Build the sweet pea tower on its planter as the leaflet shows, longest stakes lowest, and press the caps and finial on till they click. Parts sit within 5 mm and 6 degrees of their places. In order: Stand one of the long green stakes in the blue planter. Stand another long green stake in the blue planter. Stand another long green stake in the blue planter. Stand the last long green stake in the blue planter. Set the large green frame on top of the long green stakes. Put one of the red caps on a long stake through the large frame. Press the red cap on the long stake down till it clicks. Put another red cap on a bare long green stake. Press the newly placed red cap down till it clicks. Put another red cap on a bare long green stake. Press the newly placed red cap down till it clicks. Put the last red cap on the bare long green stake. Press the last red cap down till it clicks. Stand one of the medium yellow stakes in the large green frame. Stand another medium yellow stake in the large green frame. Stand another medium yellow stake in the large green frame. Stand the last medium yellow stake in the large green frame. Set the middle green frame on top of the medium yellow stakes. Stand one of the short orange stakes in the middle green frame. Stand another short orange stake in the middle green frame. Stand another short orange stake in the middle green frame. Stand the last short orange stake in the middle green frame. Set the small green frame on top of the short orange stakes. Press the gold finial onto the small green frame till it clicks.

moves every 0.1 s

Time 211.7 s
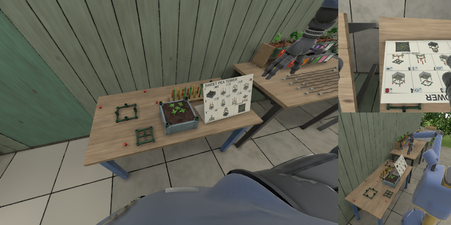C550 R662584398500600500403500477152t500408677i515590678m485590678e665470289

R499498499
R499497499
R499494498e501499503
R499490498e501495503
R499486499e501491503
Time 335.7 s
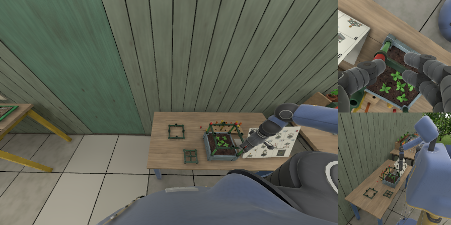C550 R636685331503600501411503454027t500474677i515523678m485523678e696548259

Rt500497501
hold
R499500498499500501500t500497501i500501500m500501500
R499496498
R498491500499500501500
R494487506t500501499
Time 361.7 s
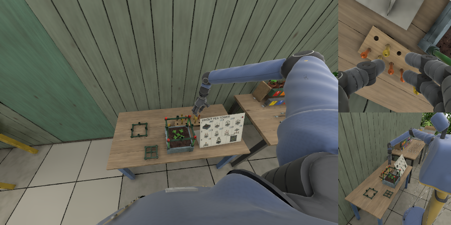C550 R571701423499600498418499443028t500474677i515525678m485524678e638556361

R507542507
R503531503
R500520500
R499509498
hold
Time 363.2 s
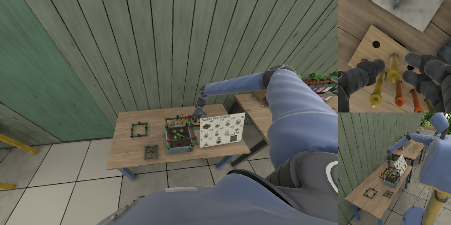C550 R574729426501600499419500442028t500474677i515525678m485524678e630571365

hold
hold
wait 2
R500498499
R501498499
hold
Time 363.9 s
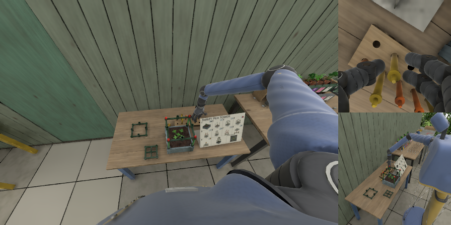C550 R574729426501600500419500442028t500474677i515525678m485524678e630571365

hold
hold
Rt500512500m500487500
hold
hold
hold
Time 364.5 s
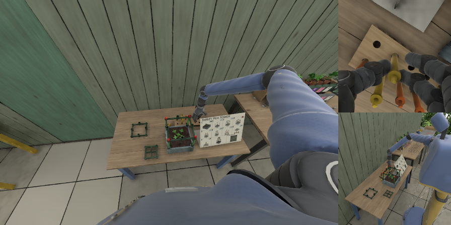C550 R574729426501600500419500442013t500484677i515525678m485514679e630571365

Rt500504499m500494499
Rt500506499m500491498
Rt500507498m500488497
Rt500508498m500486496
Rt500509497m500485494
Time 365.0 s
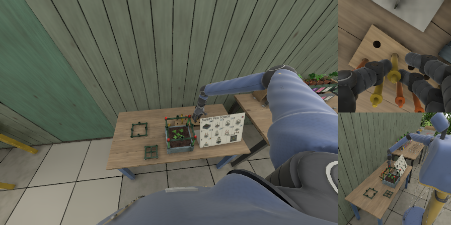C550 R574729426500600500419500442011t500485677i515525678m485512679e630571365

Rt500510496m500484493
hold
hold
R499491499
R499482498
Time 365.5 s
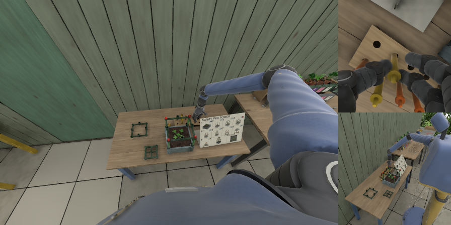C550 R574729426500600500419500442011t500485677i515525678m485512679e631571364

R499468498e506483499
R498456497e509475498
R496448494
R494447489
R490448484
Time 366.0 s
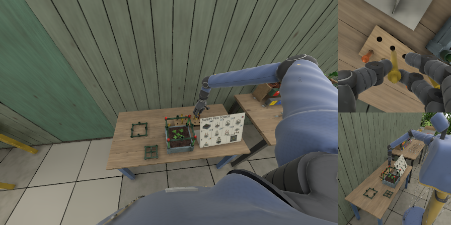C550 R573708424500600501419501442011t500485677i515525678m485512679e639557361

R487450478e510476494
R483454473
R480458469
R479461465
R479462465
